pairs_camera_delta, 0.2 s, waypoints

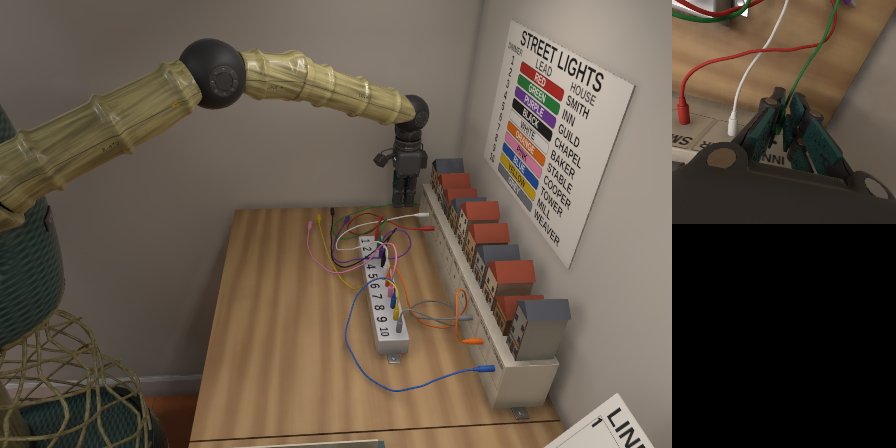R 173 -65 1243, 1 83 56, -8 -56 82, 10. Base. Camera 718, 1 -83 -55

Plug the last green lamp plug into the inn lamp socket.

position x=+6 y=-1 z=+2 rotation rx=+0.0 ry=+0.7 rz=-0.1 grip=-10 | base forward=+0 left=+0 turn_left=+0.0
